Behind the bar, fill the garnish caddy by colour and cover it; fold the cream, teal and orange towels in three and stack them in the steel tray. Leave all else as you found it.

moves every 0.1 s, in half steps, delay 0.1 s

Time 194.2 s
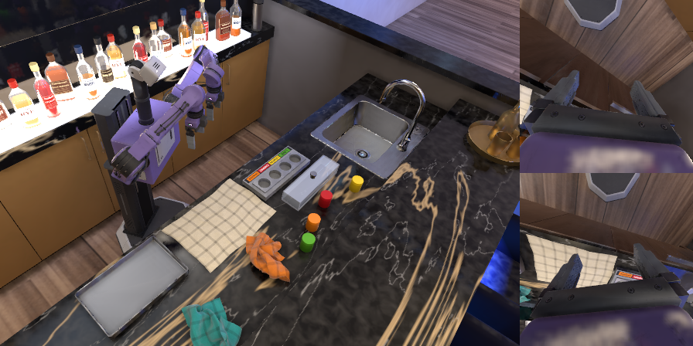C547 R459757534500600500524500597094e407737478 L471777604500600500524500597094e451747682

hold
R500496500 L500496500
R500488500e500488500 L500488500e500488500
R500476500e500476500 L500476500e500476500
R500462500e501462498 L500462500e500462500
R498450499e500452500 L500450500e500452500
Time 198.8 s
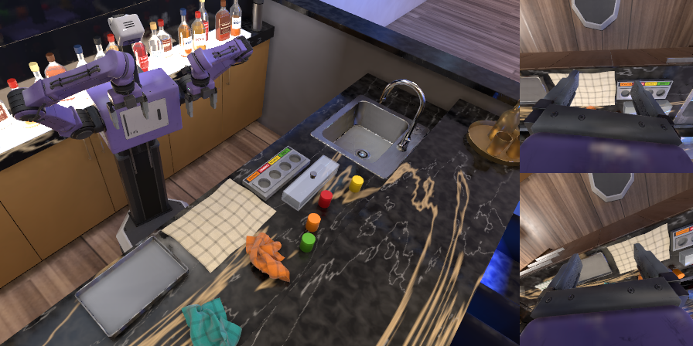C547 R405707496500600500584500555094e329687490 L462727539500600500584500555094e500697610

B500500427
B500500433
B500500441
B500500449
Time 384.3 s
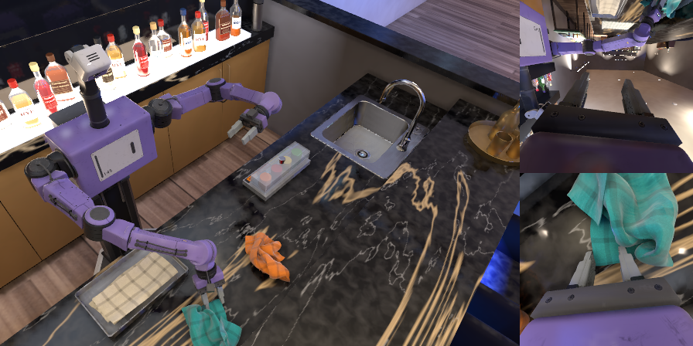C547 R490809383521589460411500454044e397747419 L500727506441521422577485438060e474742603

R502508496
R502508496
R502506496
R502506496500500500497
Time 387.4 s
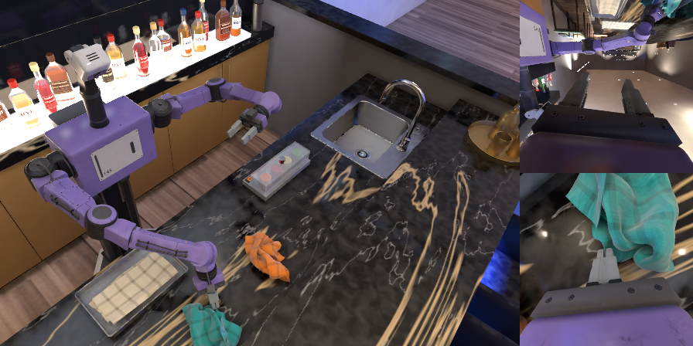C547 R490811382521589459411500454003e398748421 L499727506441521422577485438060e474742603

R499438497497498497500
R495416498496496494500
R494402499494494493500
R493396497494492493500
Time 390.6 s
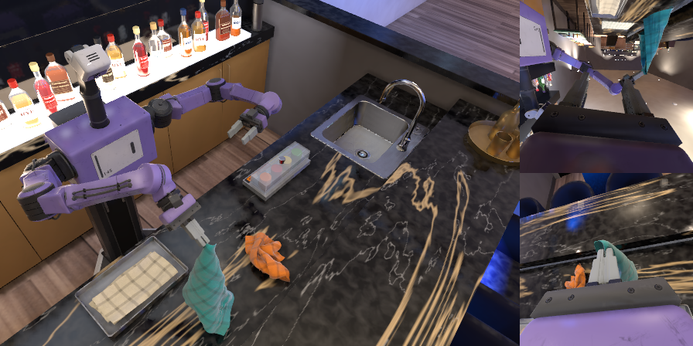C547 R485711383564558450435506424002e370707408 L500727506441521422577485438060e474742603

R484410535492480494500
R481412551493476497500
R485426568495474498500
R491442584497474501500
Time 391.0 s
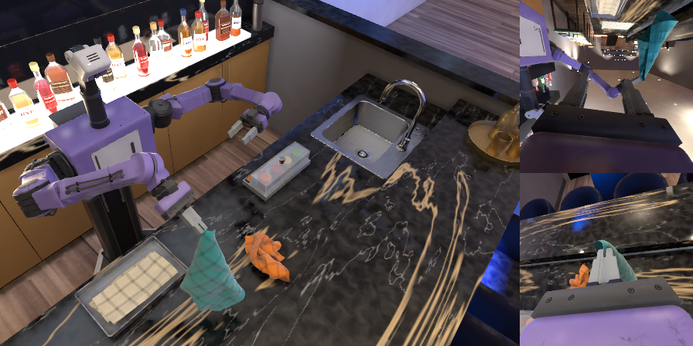C547 R482698388571554455444505417002e367703409 L500727506441521422577485438060e474742603

R495456592500476504500
R498466600502476505500
R499474605502478505500
R498480607502478505500
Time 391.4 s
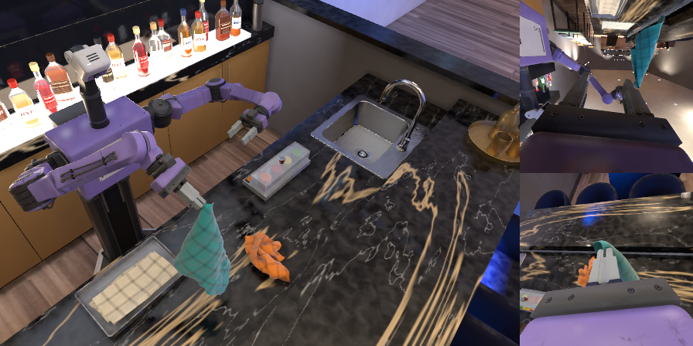C547 R481690404576556465456503410003e367699412 L500727506441521422577485438060e474742603

R494488605502478505500
R491494606501478507500
R488500604503478508500e508492512
R485502605502478510500e509492513
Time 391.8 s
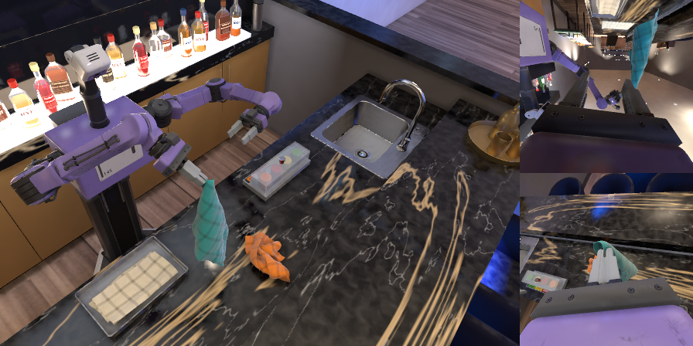C547 R481688419577558474466503406003e367697414 L500727506441521422577485438060e474742603

R482504606504480511500
R481504604504480511500
R480506598504482511500
R480508588504482511500
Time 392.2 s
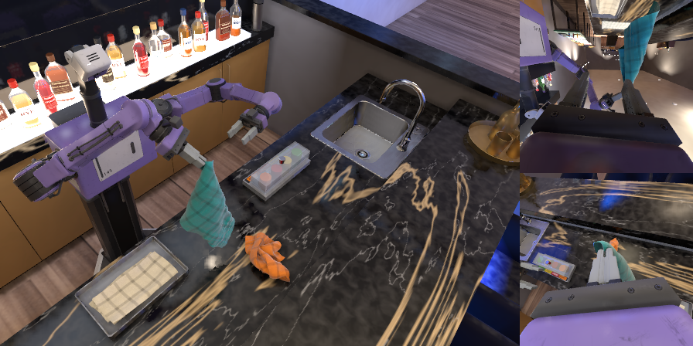C547 R477689439576563485478503402003e369695418 L500727506441521422577485438060e474742603

R484508570505486509500
R488504550504490506500
R493504530
R496502514
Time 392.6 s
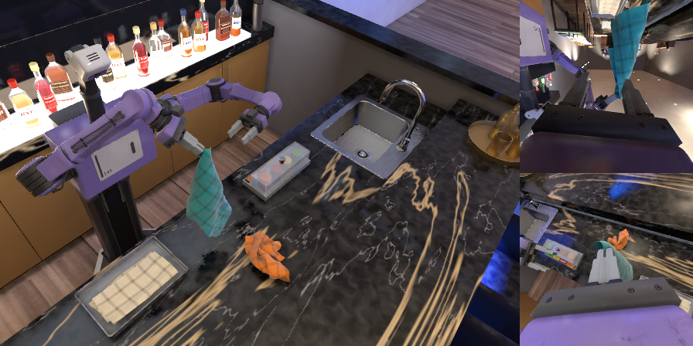C547 R475690451574567492485504401003e370694419 L500727506441521422577485438060e474742603

hold
hold
hold
hold
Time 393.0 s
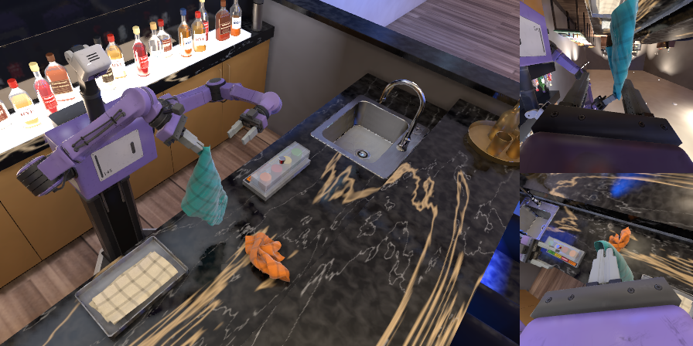C547 R475690452574567492486504401003e370694420 L500727506441521422577485438060e474742603

hold
hold
hold
hold
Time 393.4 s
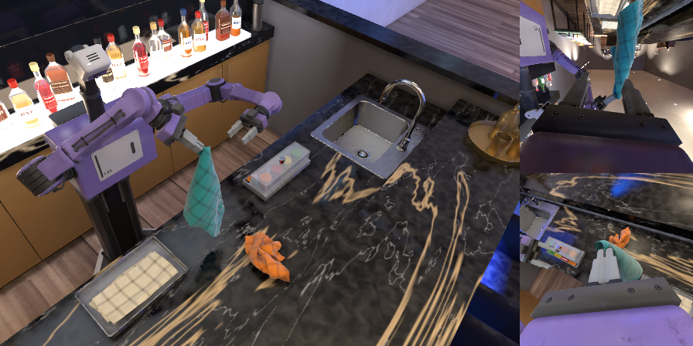C547 R475690452574567492486504401003e370694420 L500727506441521422577485438060e474742603

hold
hold
hold
hold
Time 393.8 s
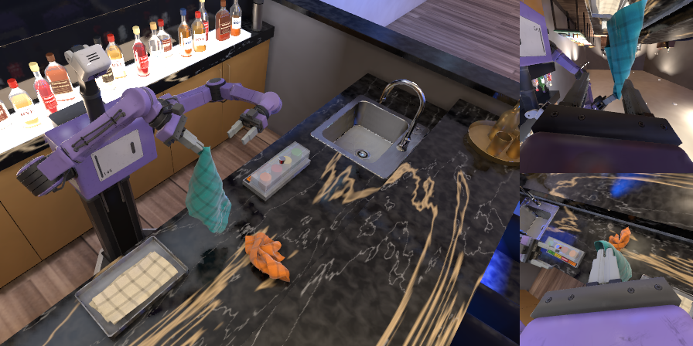C547 R475690452574567492486504401003e370694419 L500727506441521422577485438060e474742603

hold
hold
hold
hold
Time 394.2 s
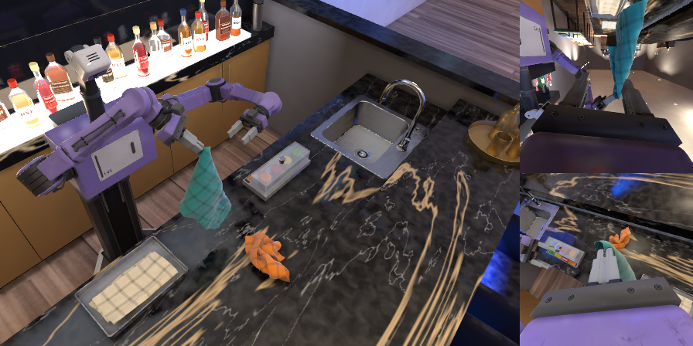C547 R475690452574567492486504401003e370694419 L500727506441521422577485438060e474742603

hold
hold
hold
hold
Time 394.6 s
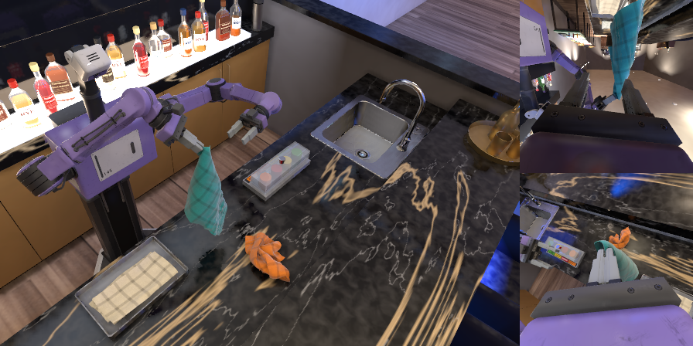C547 R475690452574567492486504401003e370694419 L500727506441521422577485438060e474742603

hold
hold
hold
hold
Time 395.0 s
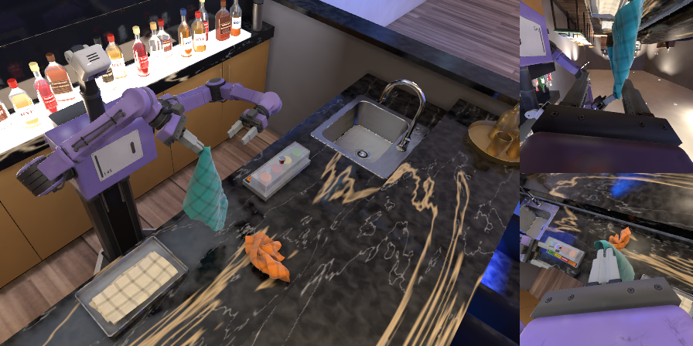C547 R475690452574567492486504401003e370694419 L500727506441521422577485438060e474742603

hold
hold
hold
hold
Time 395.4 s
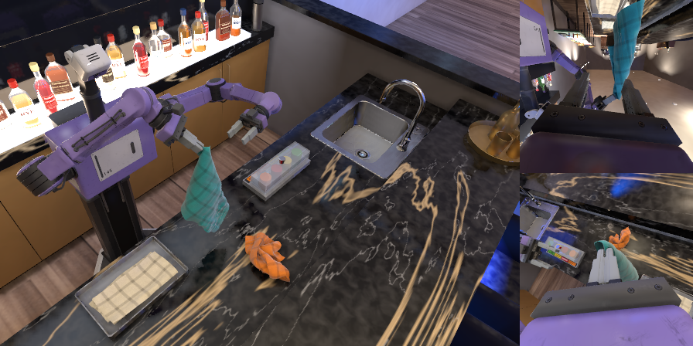C547 R475690452574567492486504401003e370694419 L500727506441521422577485438060e474742603

hold
hold
hold
hold
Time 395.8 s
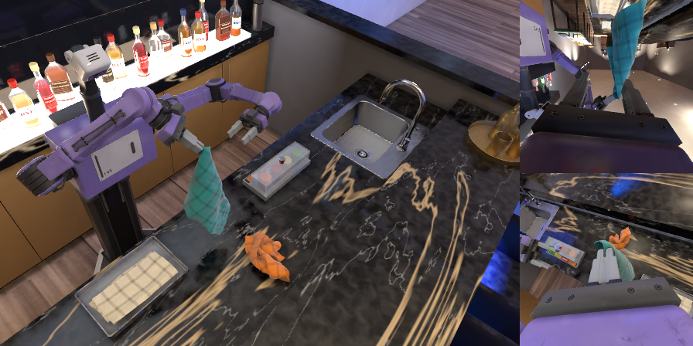C547 R475690452574567492486504401003e370694419 L500727506441521422577485438060e474742603

hold
hold
hold
hold
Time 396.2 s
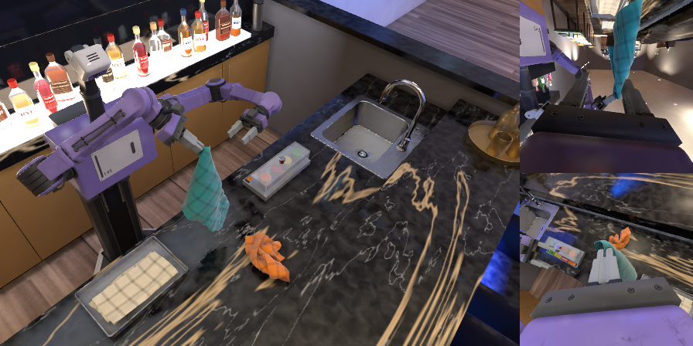C547 R475690452574567492486504401003e370694419 L500727506441521422577485438060e474742603

R498498499504504502500
R498498499508510501500
R498498499515516500500
R497500497520522500500
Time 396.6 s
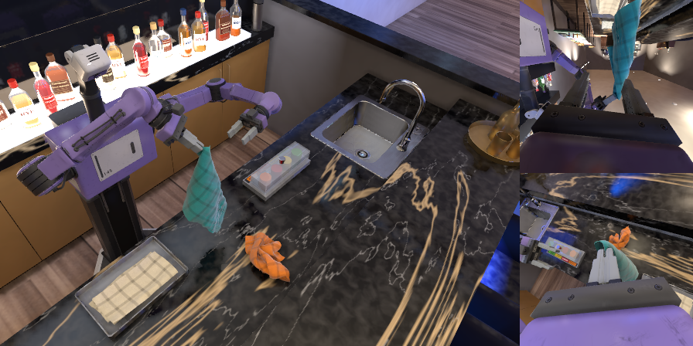C547 R474690452573568492483507402003e370694420 L500727506441521422577485438060e474742603

R497500497522526499500
R495500496524528500500
R497500497524528500500
R497500497523526502500
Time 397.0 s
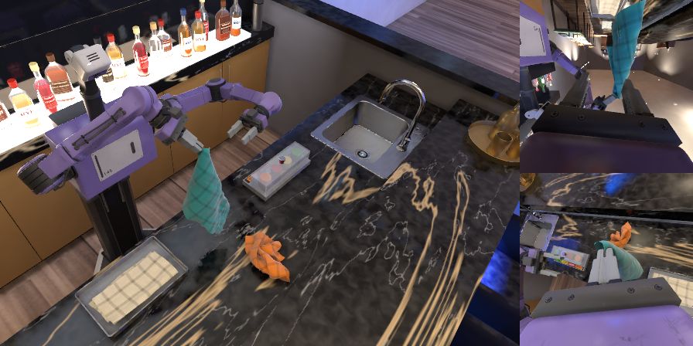C547 R474690451572569490469519407003e370693421 L500727506441521422577485438060e474742603

R497500497523528502500
R497500497522528499500
R496500498522528499500
R495500498522528499500
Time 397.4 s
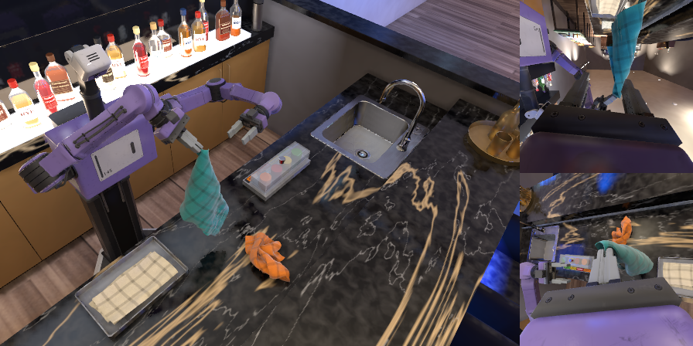C547 R474690450570571488454531417002e371693422 L500727506441521422577485438060e474742603

R495498496522528499500
R495498496522528499500
R497498497522530499500
R497498497521530498500
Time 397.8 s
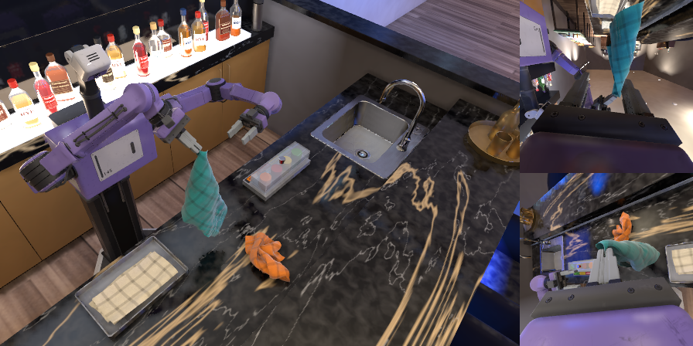C547 R473690450568572487443540428002e371692423 L500727506441521422577485438060e474742603

R497500497521530498500
R496500498521528498500
R496500498521528497500
R497498497521528497500
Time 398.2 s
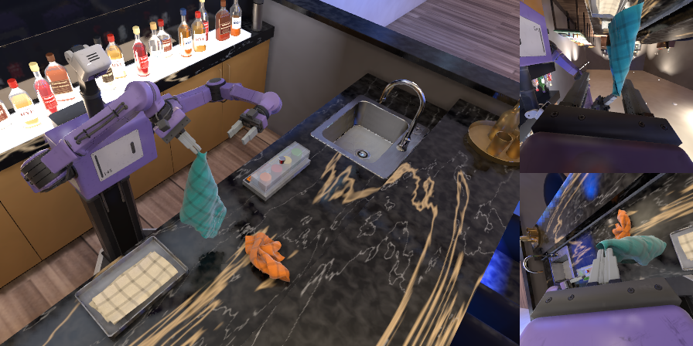C547 R473690450566573484433549444002e372691424 L500727506441521422577485438060e474742603

R495498496521530497500
R495498496521530498500
R497500497521530498500
R497500497521530498500
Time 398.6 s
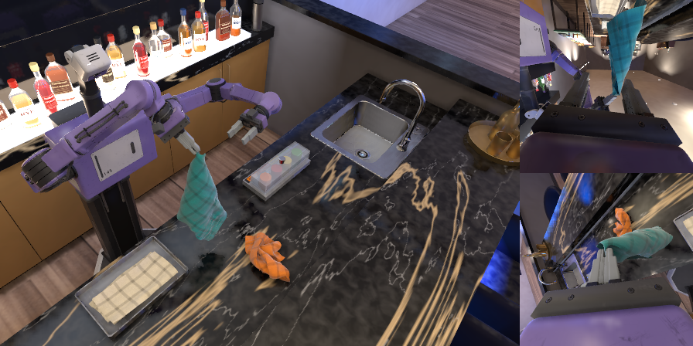C547 R472690449564574482425556465002e372691425 L500727506441521422577485438060e474742603

R496500498521530497500
R497498497520530496500
R495498496520530496500
R495498496520530496500
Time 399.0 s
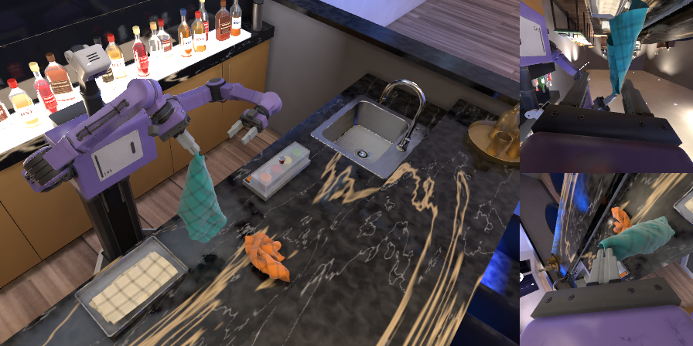C547 R472690449562576480422560483002e373691426 L500727506441521422577485438060e474742603

R497500497518528495500
R496500498517526497500
R496500498512520497500
R496500498510514498500
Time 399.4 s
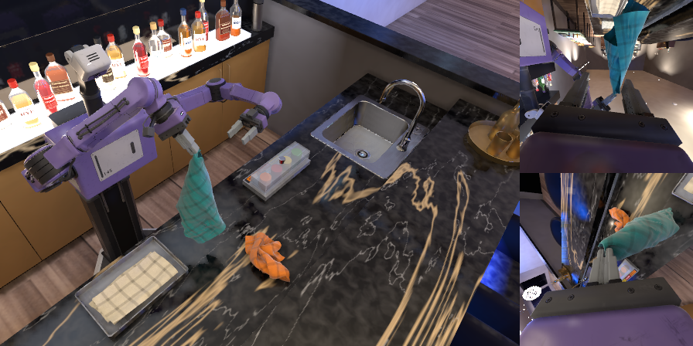C547 R471690448561576478422563503002e373690427 L500727506441521422577485438060e474742603

R498500499505508498500
hold
hold
hold
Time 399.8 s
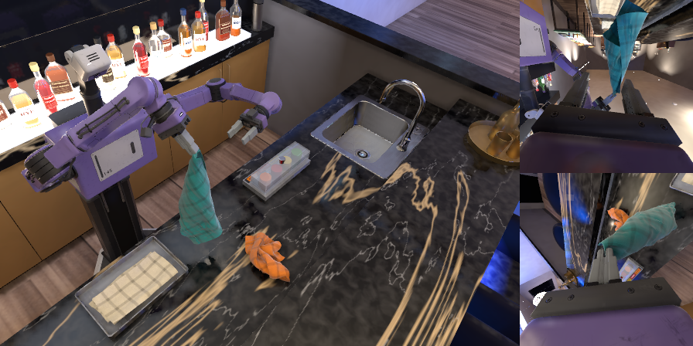C547 R471690448560577477423563510002e373690427 L500727506441521422577485438060e474742603

hold
hold
hold
hold
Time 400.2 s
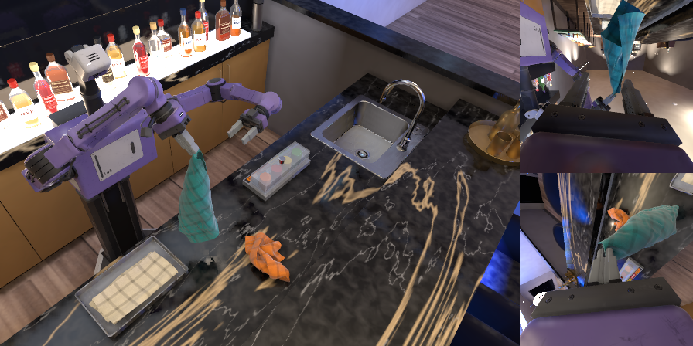C547 R471690448560577477423563510002e373690427 L500727506441521422577485438060e474742603

hold
hold
hold
hold
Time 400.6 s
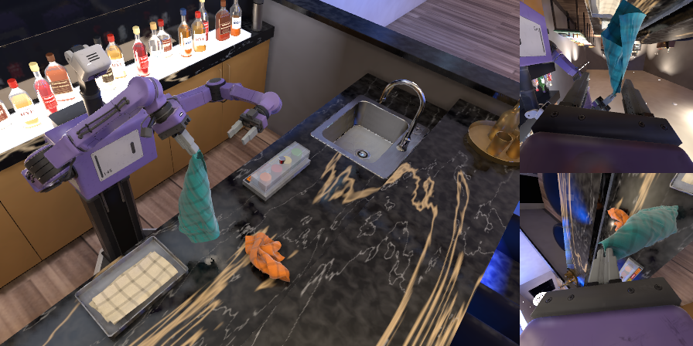C547 R471690448560577477423563510002e373690427 L500727506441521422577485438060e474742603

hold
hold
hold
hold
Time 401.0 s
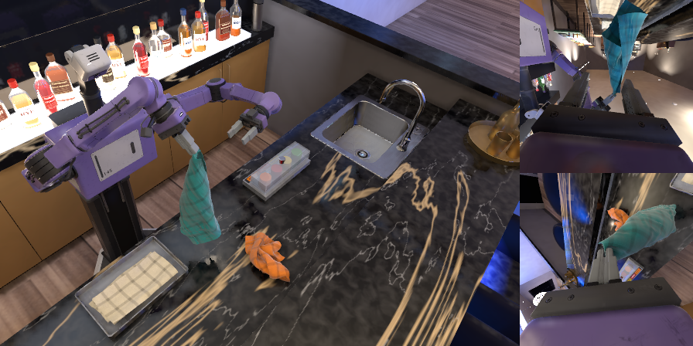C547 R471690448560577477423563510002e373690427 L500727506441521422577485438060e474742603

hold
hold
hold
hold
